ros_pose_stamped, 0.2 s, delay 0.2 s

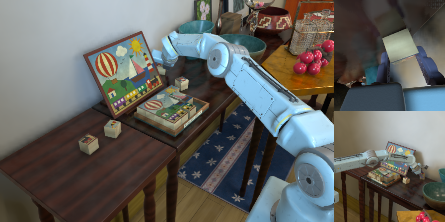R 774 -439 31, 46 -41 -79, 84 48 25, 42. Base. Camera 104 513 595, 47 -68 -57, -82 -58 1
pose: {position: {x: 0.7738, y: -0.4391, z: 0.0309}, orientation: {x: 0.509, y: 0.797, z: -0.051, w: 0.321}}
gripper: {position: 0.0420}
base: {forward: 0.0000, left: 0.0000, turn_left: 0.000}

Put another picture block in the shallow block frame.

pose: {position: {x: 0.7737, y: -0.4392, z: 0.0400}, orientation: {x: 0.509, y: 0.797, z: -0.051, w: 0.321}}
gripper: {position: 0.0321}
base: {forward: 0.0001, left: 0.0000, turn_left: 0.000}
